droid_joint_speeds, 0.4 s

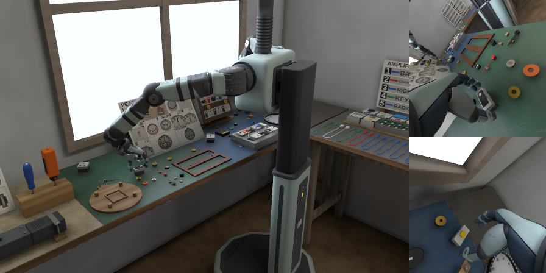R joints 105 37 -2 73 36 -3 43, 444 -596 71, 1 0 -100, -3 -100 0, 58, tips 13 4 104, 20 75 105, 6 74 105, -8 34 55. L joints 87 36 8 47 -38 -67 -113, 466 366 37, -1 0 -100, 34 94 0, 58, tips 13 -4 105, 20 -75 105, 5 -75 105, -8 -34 55. Torso joints 814. Base. Camera -616 1344 800, 54 -74 -40, -81 -58 -2

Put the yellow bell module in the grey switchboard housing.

[0.00, 0.00, 0.00, 0.00, 0.00, 0.00, 0.00, 0.28, 0.000, 0.000, 0.000, 0.000, 0.000, 0.000, 0.000, 0.000, 0.000, 0.000, 0.000, 0.000, -0.03, 0.00, 0.02, -0.02, 0.01, 0.00, -0.01, 0.40, 0.000, -0.014, 0.000, 0.000, 0.015, 0.000, 0.000, 0.014, 0.002, 0.000, 0.000, 0.000, 0.000, 0.000, 0.000, 0.000]
